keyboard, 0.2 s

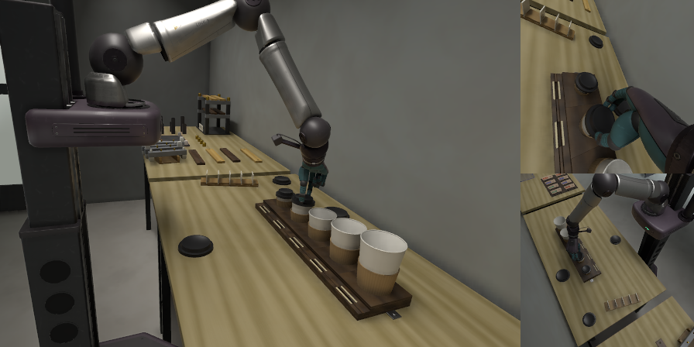R 159 344 891, -4 100 -3, 31 5 95, 52, tips 15 14 124, 24 82 125, 7 81 125, -10 42 59, -22 41 53. Base. Camera 448, 2 30 95, 100 -7 0

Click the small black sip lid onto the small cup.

> a1 f4 s1 i1 l1 x15 thumb 0 -1 0
